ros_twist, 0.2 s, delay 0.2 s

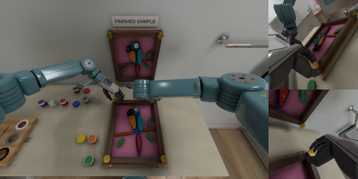R 520 -114 60, 6 -7 -100, 61 -78 9, 23, tips 20 31 123, 25 68 125, 6 70 126. L 523 106 63, -3 -8 -100, 30 95 -9, 35, tips 15 -22 125, 24 -71 125, 6 -72 126. Base. Head 0 49. Camera 165 0 553, 66 0 -75, 0 -100 0

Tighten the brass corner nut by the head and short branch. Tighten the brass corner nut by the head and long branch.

right_twist: {linear: {x: 0.001, y: 0.004, z: 0.001}, angular: {x: 0.01, y: 0.00, z: 0.07}}
right_gripper: {position: 0.038}
right_thumb: {thumb_x: -0.003, thumb_y: 0.005, thumb_z: 0.002}
right_index: {index_x: 0.005, index_y: -0.003, index_z: 0.000}
right_middle: {middle_x: 0.000, middle_y: 0.000, middle_z: 0.000}
left_twist: {linear: {x: 0.000, y: 0.000, z: 0.000}, angular: {x: 0.00, y: 0.00, z: 0.00}}
left_gripper: {position: 0.035}
left_thumb: {thumb_x: 0.000, thumb_y: 0.000, thumb_z: 0.000}
left_index: {index_x: 0.000, index_y: 0.000, index_z: 0.000}
left_middle: {middle_x: 0.000, middle_y: 0.000, middle_z: 0.000}
cmd_vel: {linear: {x: 0.000, y: 0.000}, angular: {z: 0.00}}
head: {pan: 0.00, tilt: 0.00}
